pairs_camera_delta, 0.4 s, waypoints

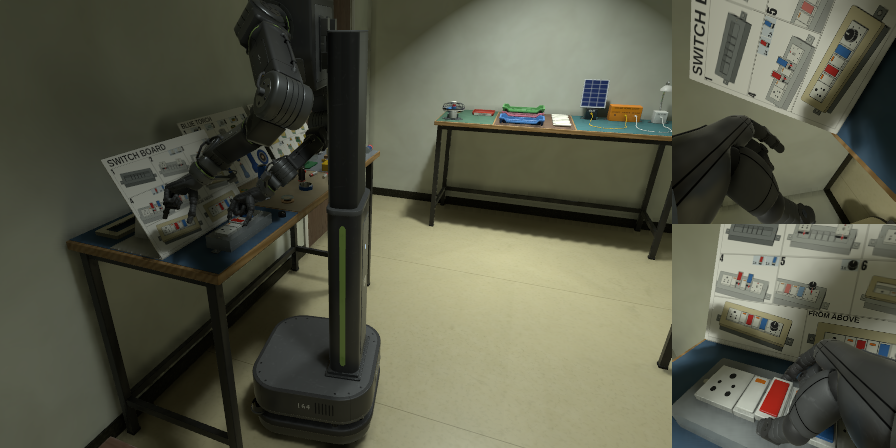R -295 -9 1321, -24 95 -22, -92 -15 35, 27, tips 14 11 104, 13 63 105, 5 38 53, -8 36 47, -18 35 43. L -402 -17 1116, -19 98 -9, 92 15 -35, 43, tips 12 -1 104, 13 -77 105, 6 -37 62, -8 -34 55, -18 -33 50. Base. Camera 567, -1 -92 -40

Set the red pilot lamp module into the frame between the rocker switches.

R: position x=-1 y=+0 z=+0 rotation rx=-0.3 ry=+0.1 rz=+0.0 grip=+6 thumb thumb_x=+0 thumb_y=-3 thumb_z=+0 index index_x=+0 index_y=+3 index_z=+0 middle middle_x=+0 middle_y=+0 middle_z=+0 ring ring_x=+0 ring_y=+0 ring_z=+0 little little_x=+0 little_y=-1 little_z=+1 | L: position x=+0 y=+0 z=+0 rotation rx=+0.0 ry=+0.1 rz=-0.1 grip=-1 thumb thumb_x=+0 thumb_y=+0 thumb_z=+0 index index_x=+0 index_y=+0 index_z=+0 middle middle_x=+0 middle_y=+0 middle_z=-1 ring ring_x=+0 ring_y=+0 ring_z=+0 little little_x=+0 little_y=-1 little_z=-1 | base forward=+0 left=+0 turn_left=+0.0
